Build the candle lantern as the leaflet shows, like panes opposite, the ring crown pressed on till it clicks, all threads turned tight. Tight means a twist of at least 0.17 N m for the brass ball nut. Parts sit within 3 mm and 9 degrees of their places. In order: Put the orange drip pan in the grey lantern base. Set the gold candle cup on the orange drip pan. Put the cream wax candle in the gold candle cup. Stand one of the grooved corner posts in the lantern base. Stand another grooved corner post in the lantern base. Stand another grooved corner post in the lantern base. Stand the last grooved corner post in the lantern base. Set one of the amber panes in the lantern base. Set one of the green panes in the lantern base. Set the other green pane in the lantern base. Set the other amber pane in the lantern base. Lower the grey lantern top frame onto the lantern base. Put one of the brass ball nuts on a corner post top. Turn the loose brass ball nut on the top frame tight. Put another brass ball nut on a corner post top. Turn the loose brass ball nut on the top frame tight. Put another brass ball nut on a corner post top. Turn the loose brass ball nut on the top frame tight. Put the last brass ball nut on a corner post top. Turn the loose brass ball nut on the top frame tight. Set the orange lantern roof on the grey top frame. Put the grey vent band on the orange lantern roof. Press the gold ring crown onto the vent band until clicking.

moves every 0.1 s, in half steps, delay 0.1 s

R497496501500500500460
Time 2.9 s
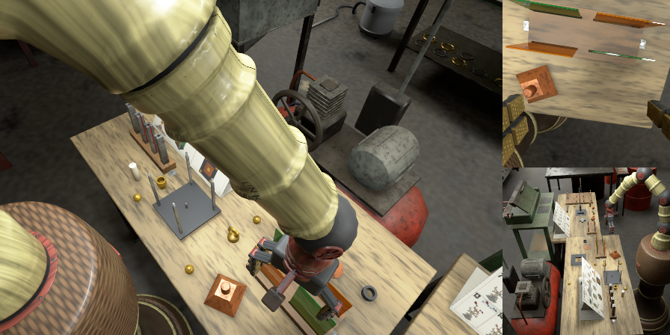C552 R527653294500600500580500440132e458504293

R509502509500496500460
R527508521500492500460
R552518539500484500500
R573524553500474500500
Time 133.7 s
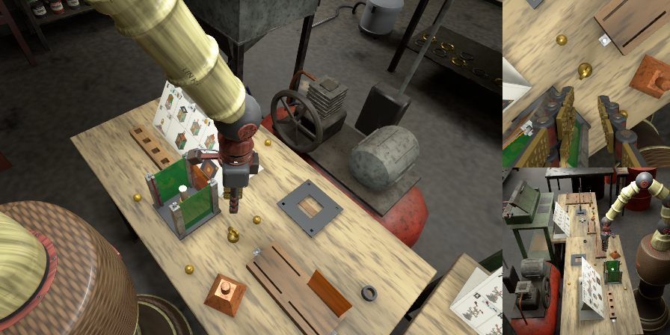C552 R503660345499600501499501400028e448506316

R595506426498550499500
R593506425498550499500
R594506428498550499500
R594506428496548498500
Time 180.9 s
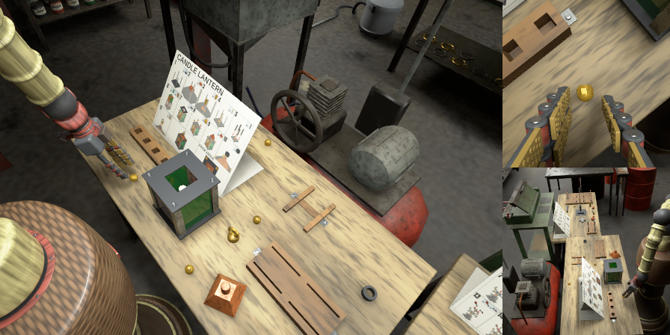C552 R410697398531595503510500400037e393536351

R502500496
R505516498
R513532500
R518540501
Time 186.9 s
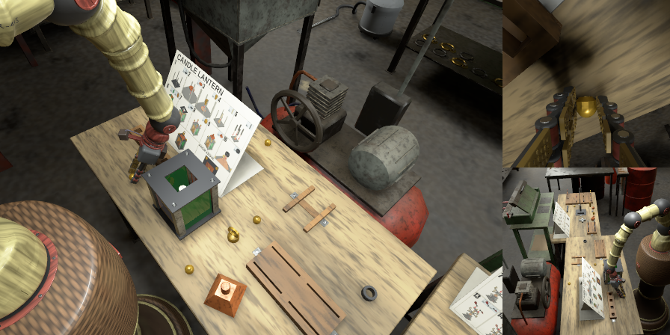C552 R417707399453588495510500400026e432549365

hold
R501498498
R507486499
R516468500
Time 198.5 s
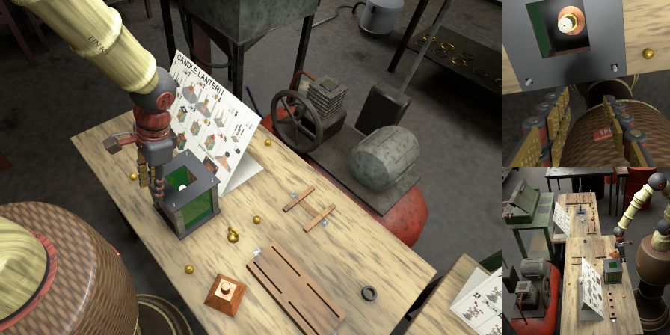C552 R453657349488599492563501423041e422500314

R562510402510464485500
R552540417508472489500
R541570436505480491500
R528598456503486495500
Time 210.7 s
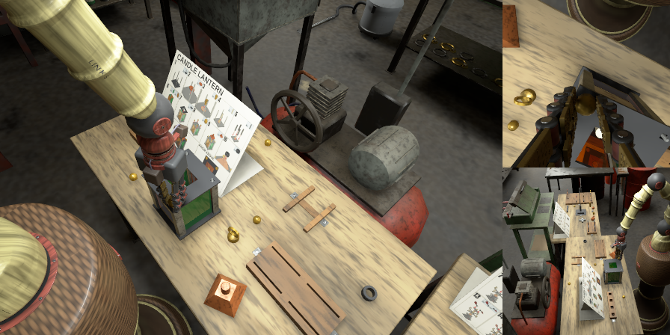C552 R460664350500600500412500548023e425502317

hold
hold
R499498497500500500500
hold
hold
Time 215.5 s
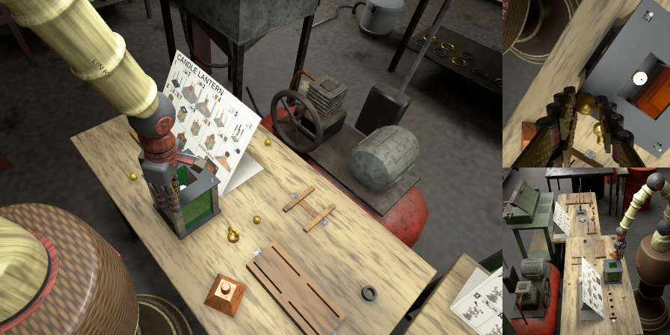C552 R461664350500600499538501592023e426502318

R500498500500618500500
R500498500500618500500
R499498502500618500500
R499498502500620500500
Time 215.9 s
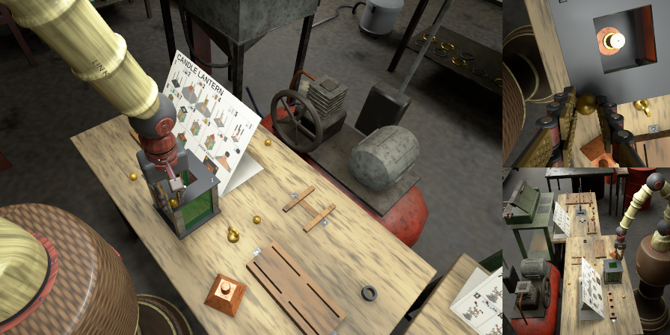C552 R461664350499600499594501534023e426502318

R499498502500620500500
R499498502500618500500e499502497
R501498503501618498500
R501498503501618498500
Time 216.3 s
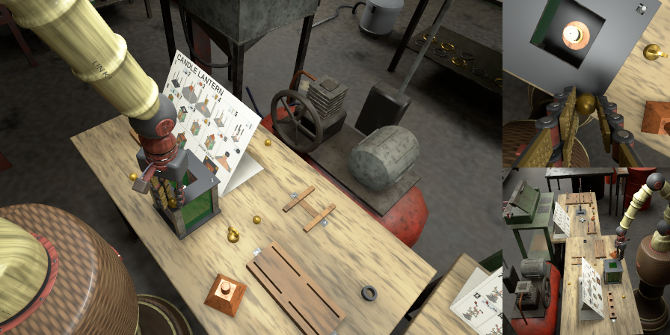C552 R460664350499600500589501454023e426502317

R502498501501618498500
R502496501500618500500
R502496501500618500500
R502496501501618498500
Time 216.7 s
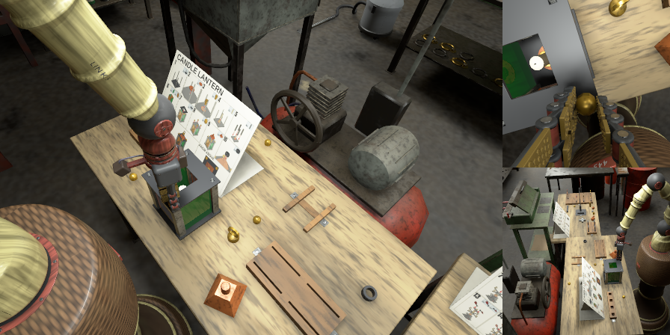C552 R460664350499600500526501404023e426502317

R502498501499618497500
R502496501499618497500
R502496501501618498500
R503496499501618498500
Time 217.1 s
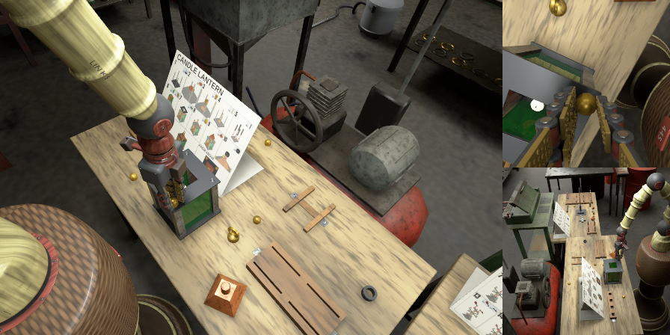C552 R460664350500600500447500415023e426502317

R503496499501618498500
R503496499501618498500
R503496499501618498500
R503496499500618500500
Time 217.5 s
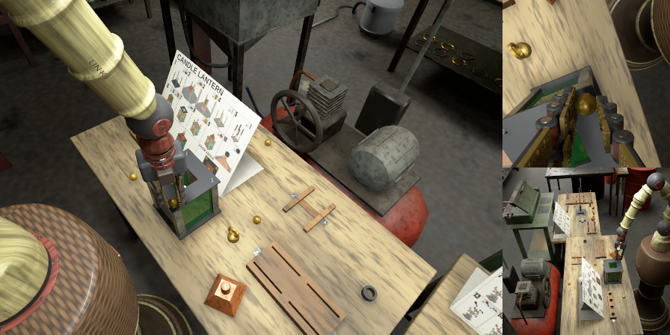C552 R460664350501600500402501482023e426502317

R503496499500618500500
R503496499498612499500
R501496498499574497500
R501496498501530498500
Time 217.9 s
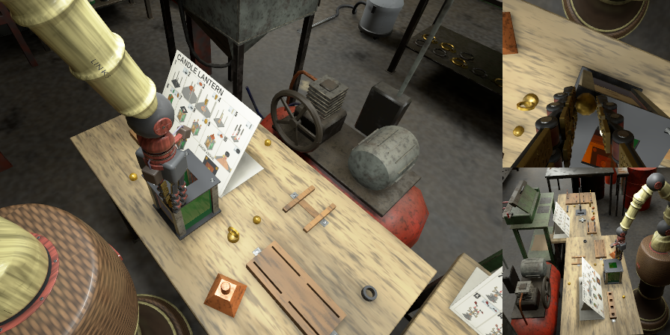C552 R460664351501600499414501551023e426502318

hold
hold
R501496498500496500510
R501496498500486500508
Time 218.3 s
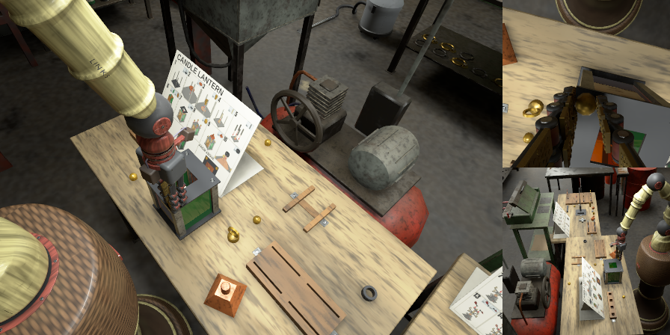C552 R460664351501600500415501552023e426502318

R501496498500450500500
R501496498502410501500
R499498497502388501500
R499498497500384500500
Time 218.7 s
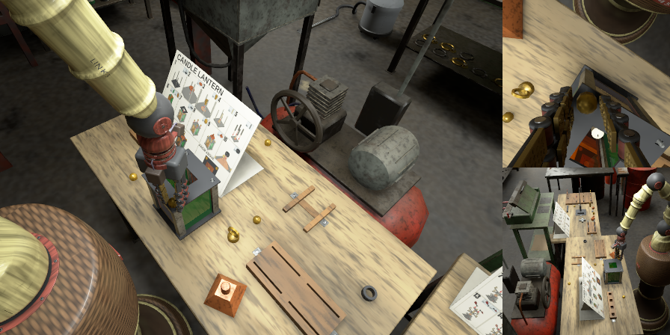C552 R461664351501600500400501502031e426501318

R499498497500382500500
R499498497500382500500
R499498497502382501500
R499498497502384501500
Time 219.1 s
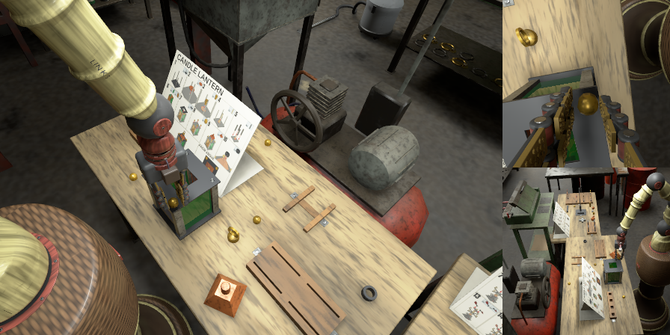C552 R461664351501600501430501428031e426501318

R499496497500384500500
R499496497500382500500
R499496497500382500500
R499498497500382500500
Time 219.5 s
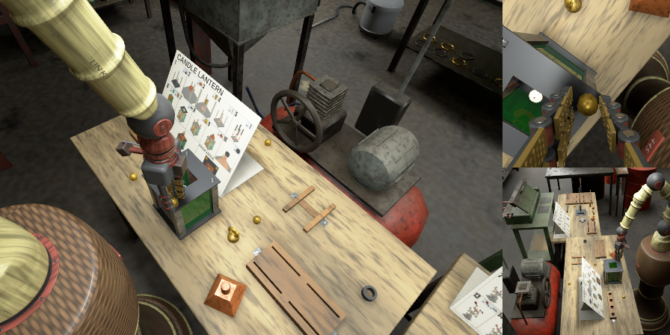C552 R460664351500600501505501400031e426501317

R501498498500382500500
R501498498502382501500
R499498497502384501500
R499498497500384500500
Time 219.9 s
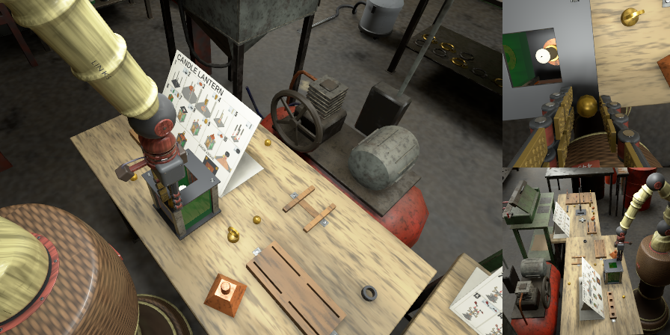C552 R461664351499600501576501435031e426502317

R499498497500382500500
R499498497500382500500
R499498497500382500500
R499496497500382500500
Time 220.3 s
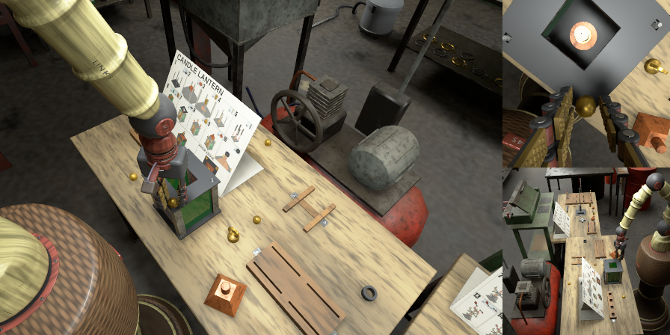C552 R461664351499600500599501512031e426502318

R499496497500382500500
R499498497502384501500
R499498497502384501500
R499498497500384500500
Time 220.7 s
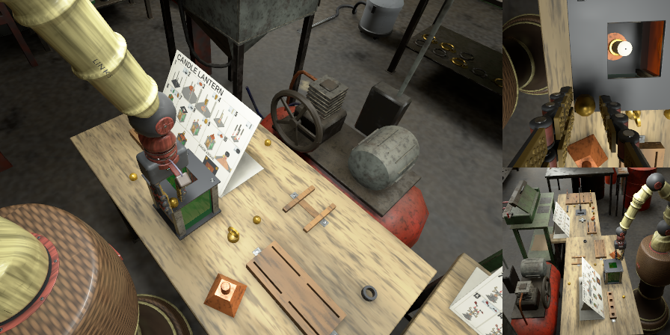C552 R461664351499600499559501581031e426502318

R499496497500382500500
R499496497500382500500
R499498497502382501500
R501498498502390501489
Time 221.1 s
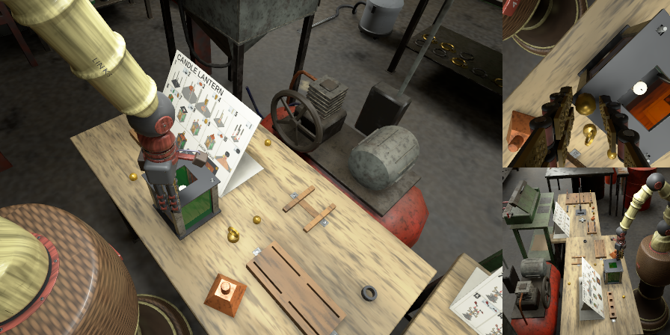C552 R460664351500600499480501598031e426502318

R501498498500426500500
R501496498500474500500
R499496497500536500500
R499496497500586500500
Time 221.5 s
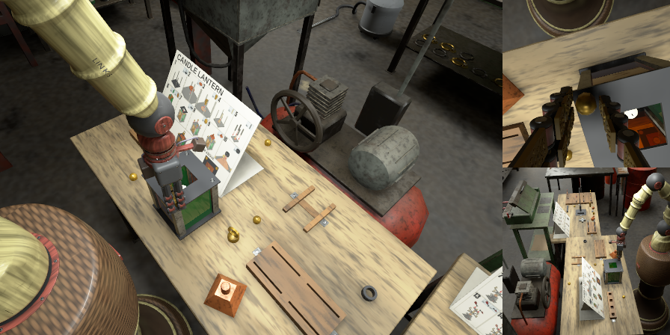C552 R461664351500600499459501591026e426502318

R499498497500612500500
R498498499500618500495
R498498499500620500500
R498498499498620499500
